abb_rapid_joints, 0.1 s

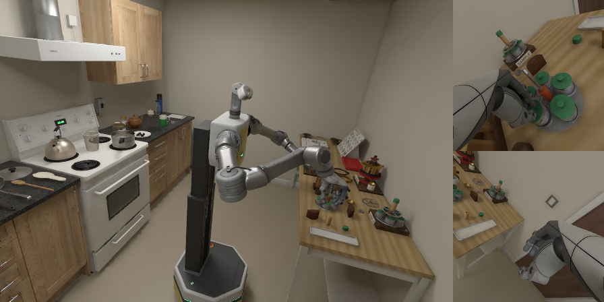R joints 37 84 -20 123 79 -72 31, 588 -389 1243, 0 0 -100, 96 30 0, 33, tips 15 26 134, 25 75 135, 7 75 135, -11 43 71. L joints 42 57 -61 92 43 -43 40, 710 323 918, 0 0 -100, -97 26 0, 5, tips 16 -37 134, 25 -57 135, 7 -60 135, -11 -47 60. Torso joints 854. Base. Camera 360 -1341 1772, -22 90 -37, 96 28 9
T_ROB_R: MoveAbsJ [37.1,84.4,-19.5,122.9,79.0,-71.7,30.7], vmax, fine, tool0;
T_ROB_R: g_MoveTo 32.7;
T_ROB_R: Set_thumb [14.6,26.2,133.9];
T_ROB_R: Set_index [25.4,75.3,135.3];
T_ROB_R: Set_middle [7.0,75.1,135.4];
T_ROB_R: Set_ring [-10.6,43.3,71.1];
T_ROB_L: MoveAbsJ [42.0,56.5,-60.9,91.6,43.4,-42.6,40.1], vmax, fine, tool0;
T_ROB_L: g_MoveTo 5.1;
T_ROB_L: Set_thumb [16.3,-37.0,133.8];
T_ROB_L: Set_index [25.4,-56.5,134.6];
T_ROB_L: Set_middle [6.7,-59.9,135.1];
T_ROB_L: Set_ring [-10.7,-46.9,60.4];
Set_torso [853.9];
Set_base [0.0,0.0,0.0];

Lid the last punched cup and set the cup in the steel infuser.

T_ROB_R: g_MoveTo 32.6;
T_ROB_R: Set_thumb [14.4,25.9,133.9];
T_ROB_R: Set_index [25.4,75.4,135.3];
T_ROB_R: Set_middle [7.0,75.2,135.5];
T_ROB_R: Set_ring [-10.7,43.5,71.0];
T_ROB_L: MoveAbsJ [41.6,55.9,-61.0,90.7,43.0,-42.0,40.0], vmax, fine, tool0;
T_ROB_L: g_MoveTo 0.0;
T_ROB_L: Set_thumb [17.3,-50.5,129.7];
T_ROB_L: Set_index [23.6,-51.0,133.0];
T_ROB_L: Set_middle [6.0,-53.4,132.4];
T_ROB_L: Set_ring [-10.7,-46.2,60.7];
Set_base [-0.1,0.1,0.0];
